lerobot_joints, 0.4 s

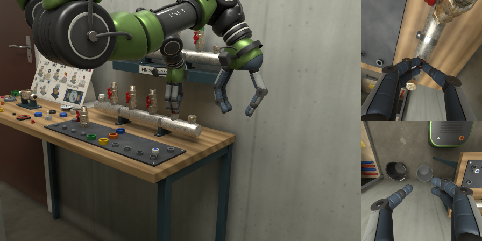R joints 9 -12 120 -39 -95 -111, 378 -335 195, 0 0 -100, -8 100 0, 37, tips 0 -28 146, 12 27 147, -12 27 147. L joints -29 18 68 -32 -60 -125, 581 4 99, 0 0 -100, 96 29 0, 2, tips 0 9 145, 12 -10 147, -12 -9 147. Torso joints 790. Base. Camera -298 -688 375, 77 58 -28, 61 -79 3
{"right_j1.pos": 8.5, "right_j2.pos": -12.3, "right_j3.pos": 120.0, "right_j4.pos": -38.8, "right_j5.pos": -95.4, "right_j6.pos": -111.5, "right_grip.pos": 29, "right_thumb_x.pos": 0.0, "right_thumb_y.pos": -27.6, "right_thumb_z.pos": 145.6, "right_index_x.pos": 11.5, "right_index_y.pos": 26.6, "right_index_z.pos": 146.6, "right_middle_x.pos": -11.5, "right_middle_y.pos": 26.6, "right_middle_z.pos": 146.6, "left_j1.pos": -28.7, "left_j2.pos": 18.1, "left_j3.pos": 68.4, "left_j4.pos": -32.0, "left_j5.pos": -60.0, "left_j6.pos": -124.8, "left_grip.pos": 1, "left_thumb_x.pos": 0.0, "left_thumb_y.pos": 8.9, "left_thumb_z.pos": 145.4, "left_index_x.pos": 11.5, "left_index_y.pos": -10.3, "left_index_z.pos": 146.8, "left_middle_x.pos": -11.5, "left_middle_y.pos": -9.4, "left_middle_z.pos": 146.8, "t1.pos": 789.9, "forward.pos": 0.0, "left.pos": 0.0, "turn_left.pos": 0.0}

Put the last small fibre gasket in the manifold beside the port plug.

{"right_j1.pos": 8.5, "right_j2.pos": -12.3, "right_j3.pos": 120.0, "right_j4.pos": -38.8, "right_j5.pos": -95.4, "right_j6.pos": -111.5, "right_grip.pos": 29, "right_thumb_x.pos": 0.0, "right_thumb_y.pos": -27.9, "right_thumb_z.pos": 145.6, "right_index_x.pos": 11.5, "right_index_y.pos": 26.2, "right_index_z.pos": 147.0, "right_middle_x.pos": -11.5, "right_middle_y.pos": 26.2, "right_middle_z.pos": 147.0, "left_j1.pos": -28.8, "left_j2.pos": 18.0, "left_j3.pos": 68.7, "left_j4.pos": -31.9, "left_j5.pos": -60.2, "left_j6.pos": -124.9, "left_grip.pos": 8, "left_thumb_x.pos": 0.0, "left_thumb_y.pos": 16.0, "left_thumb_z.pos": 145.3, "left_index_x.pos": 11.5, "left_index_y.pos": -15.3, "left_index_z.pos": 146.7, "left_middle_x.pos": -11.5, "left_middle_y.pos": -14.4, "left_middle_z.pos": 146.7, "t1.pos": 789.7, "forward.pos": -0.1, "left.pos": 0.1, "turn_left.pos": 0.0}
